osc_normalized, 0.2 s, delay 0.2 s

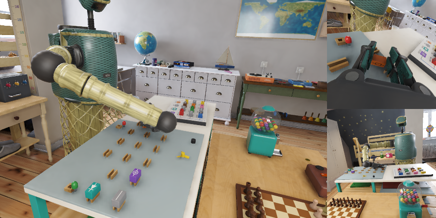R 687 -113 55, -85 40 -34, 42 91 2, 38. Base. Camera 1306 -755 441, -59 73 -34, 77 64 5

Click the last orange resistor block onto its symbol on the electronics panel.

[-0.074, 0.204, 0.079, -0.042, -0.102, 0.057, 0.52, 0.000, 0.000, 0.000]
